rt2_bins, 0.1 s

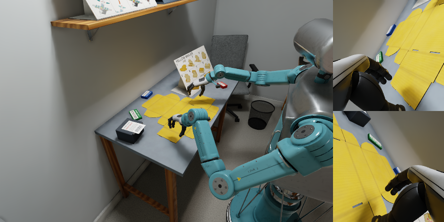R 647 -253 88, 24 -5 -97, 88 43 20, 58, tips 15 12 124, 21 84 126, 4 86 125. L 583 132 86, 20 6 -98, -90 40 -16, 58, tips 15 -12 124, 21 -84 126, 4 -86 125. Base. Camera 239 736 734, 44 -67 -60, -85 -52 -5

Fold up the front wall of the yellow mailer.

0 144 118 121 126 122 138 115 128 128 128 128 128 128 128 129 128 147 118 124 131 123 117 116 128 128 128 128 128 128 128 127 128 128 128 128
